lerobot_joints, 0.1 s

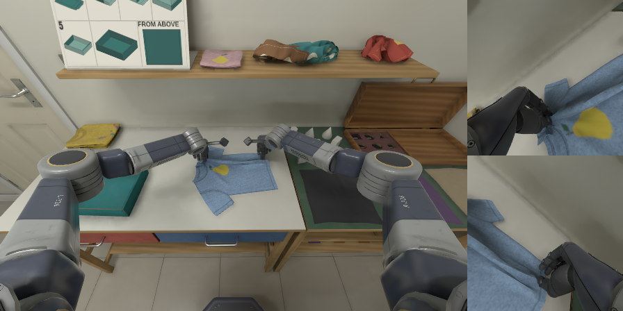R joints 19 76 -100 49 61 -41 40, 702 -127 844, 2 0 -100, 99 10 2, 10, tips 14 35 124, 22 61 127, 4 58 126, -12 59 122, -27 59 109. L joints 21 78 -103 59 50 -51 64, 674 127 848, 1 0 -100, -99 -10 -1, 0, tips 15 -42 125, 22 -53 126, 5 -51 126, -12 -47 122, -28 -49 109. Torso joints 583. Base. Head 0 46. Camera 116 0 1445, 69 0 -72, 0 -100 0
{"right_j1.pos": 19.2, "right_j2.pos": 76.2, "right_j3.pos": -100.1, "right_j4.pos": 49.4, "right_j5.pos": 61.1, "right_j6.pos": -40.6, "right_j7.pos": 40.2, "right_grip.pos": 10, "right_thumb_x.pos": 14.3, "right_thumb_y.pos": 34.7, "right_thumb_z.pos": 123.6, "right_index_x.pos": 21.9, "right_index_y.pos": 61.1, "right_index_z.pos": 127.4, "right_middle_x.pos": 3.9, "right_middle_y.pos": 57.8, "right_middle_z.pos": 125.7, "right_ring_x.pos": -12.4, "right_ring_y.pos": 58.6, "right_ring_z.pos": 121.5, "right_little_x.pos": -27.2, "right_little_y.pos": 58.6, "right_little_z.pos": 109.3, "left_j1.pos": 20.5, "left_j2.pos": 77.6, "left_j3.pos": -102.6, "left_j4.pos": 59.1, "left_j5.pos": 50.3, "left_j6.pos": -50.6, "left_j7.pos": 63.9, "left_grip.pos": 0, "left_thumb_x.pos": 14.5, "left_thumb_y.pos": -41.7, "left_thumb_z.pos": 125.0, "left_index_x.pos": 22.1, "left_index_y.pos": -53.1, "left_index_z.pos": 126.2, "left_middle_x.pos": 5.3, "left_middle_y.pos": -51.2, "left_middle_z.pos": 126.2, "left_ring_x.pos": -12.4, "left_ring_y.pos": -47.1, "left_ring_z.pos": 121.8, "left_little_x.pos": -27.5, "left_little_y.pos": -49.2, "left_little_z.pos": 109.4, "t1.pos": 582.8, "forward.pos": 0.0, "left.pos": 0.0, "turn_left.pos": 0.0, "pan.pos": -0.1, "tilt.pos": 45.8}

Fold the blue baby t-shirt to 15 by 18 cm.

{"right_j1.pos": 19.1, "right_j2.pos": 75.6, "right_j3.pos": -100.2, "right_j4.pos": 48.9, "right_j5.pos": 60.5, "right_j6.pos": -39.8, "right_j7.pos": 40.4, "right_grip.pos": 18, "right_thumb_x.pos": 15.2, "right_thumb_y.pos": 30.7, "right_thumb_z.pos": 124.1, "right_index_x.pos": 21.5, "right_index_y.pos": 62.0, "right_index_z.pos": 125.9, "right_middle_x.pos": 3.9, "right_middle_y.pos": 62.7, "right_middle_z.pos": 124.8, "right_ring_x.pos": -12.4, "right_ring_y.pos": 62.7, "right_ring_z.pos": 121.5, "right_little_x.pos": -27.2, "right_little_y.pos": 64.7, "right_little_z.pos": 109.3, "left_j1.pos": 20.5, "left_j2.pos": 77.6, "left_j3.pos": -102.6, "left_j4.pos": 59.1, "left_j5.pos": 50.2, "left_j6.pos": -50.6, "left_j7.pos": 63.9, "left_grip.pos": 0, "left_thumb_x.pos": 21.5, "left_thumb_y.pos": -85.4, "left_thumb_z.pos": 97.8, "left_index_x.pos": 18.4, "left_index_y.pos": -27.9, "left_index_z.pos": 113.0, "left_middle_x.pos": 4.9, "left_middle_y.pos": -37.1, "left_middle_z.pos": 118.2, "left_ring_x.pos": -12.4, "left_ring_y.pos": -47.2, "left_ring_z.pos": 121.7, "left_little_x.pos": -27.5, "left_little_y.pos": -50.0, "left_little_z.pos": 109.4, "t1.pos": 582.8, "forward.pos": 0.0, "left.pos": 0.1, "turn_left.pos": 0.0, "pan.pos": 0.0, "tilt.pos": 45.7}
